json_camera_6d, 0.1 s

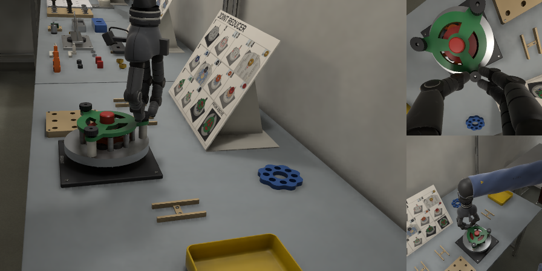R -128 -57 912, -8 91 41, 24 -38 89, 15, tips 0 -20 176, 15 17 177, -15 18 178. Base. Camera 450, 8 -91 -41
{"arm": {"position": [-0.128, -0.057, 0.912], "rotation": [-0.968, -0.169, 0.188, 0.240, -0.383, 0.892], "gripper": 0.015, "thumb": [0.000, -0.020, 0.176], "index": [0.015, 0.017, 0.177], "middle": [-0.015, 0.018, 0.178]}, "base": [0.000, 0.000, 0.000]}

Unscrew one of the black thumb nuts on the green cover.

{"arm": {"position": [-0.126, -0.056, 0.912], "rotation": [-0.986, -0.013, -0.168, -0.147, -0.420, 0.896], "gripper": 0.000, "thumb": [0.000, -0.011, 0.173], "index": [0.015, 0.011, 0.175], "middle": [-0.015, 0.011, 0.175]}, "base": [0.000, 0.000, 0.000]}
